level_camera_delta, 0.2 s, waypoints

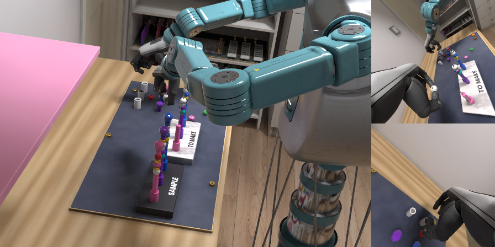R -33 830 1762, -3 100 0, -98 -3 20, 15, tips 17 26 107, 17 68 108, 7 44 74. L 20 758 1458, -2 100 3, 44 4 -90, 4, tips 18 -33 106, 19 -59 108, 6 -44 65. Base. Camera 939, 5 49 87, 99 -10 0

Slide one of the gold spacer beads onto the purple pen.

R478522544500520501499t500500500i500500500m500500500 L535499506501489499497t501498498i501504498m500500500 B500500500
